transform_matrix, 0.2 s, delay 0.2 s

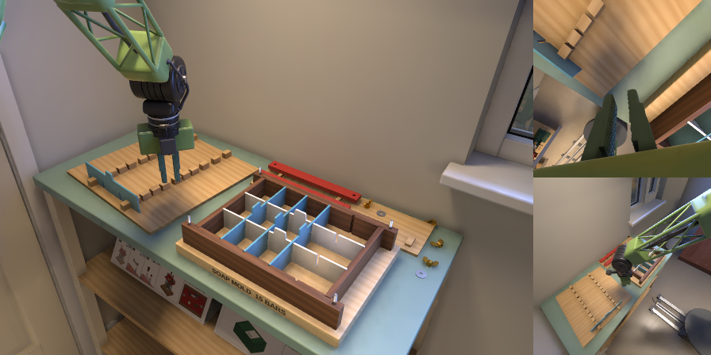R 931 149 108, -1 0 -100, 58 -81 0, 17. Base. Camera 256 -281 632, 80 24 -55, 31 -95 3
matrix: 0.815 0.580 -0.006 0.931 0.580 -0.815 -0.001 0.149 -0.006 -0.003 -1.000 0.108; gripper: 0.017
base: 0.000 0.000 0.000

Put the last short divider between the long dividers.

matrix: 0.599 0.800 -0.007 0.945 0.800 -0.599 0.003 0.254 -0.002 -0.008 -1.000 0.105
